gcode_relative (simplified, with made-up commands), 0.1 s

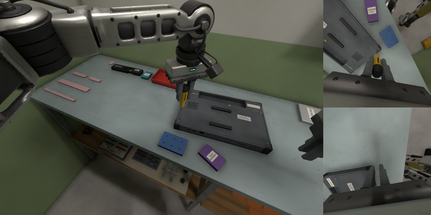R 270 -400 962, 0 0 -100, -95 31 0, 13. L 439 -81 1023, -1 -1 -100, -28 96 0, 21. Base. Camera 120 -2 1307, 69 -2 -72, -3 -100 0

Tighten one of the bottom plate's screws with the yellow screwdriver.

T2 G91 G1 X0.4 Y-0.3 Z0.2 A0.0 B0.0 C11.8 S0.0
